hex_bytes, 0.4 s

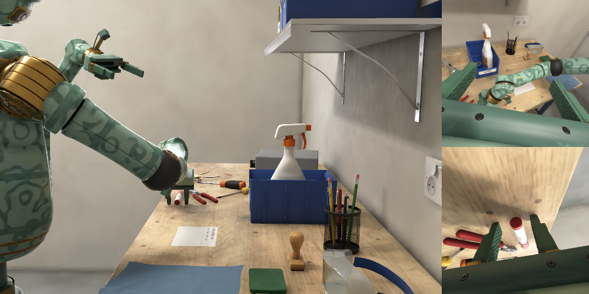R -135 376 1435, 1 82 57, -100 1 0, 44. L -280 -17 1391, 80 32 -51, -56 5 -83, 110. Camera 392, 0 14 99, 100 0 0

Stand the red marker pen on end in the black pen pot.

7F97FB8087F38037F2FF37FC800800801800800000
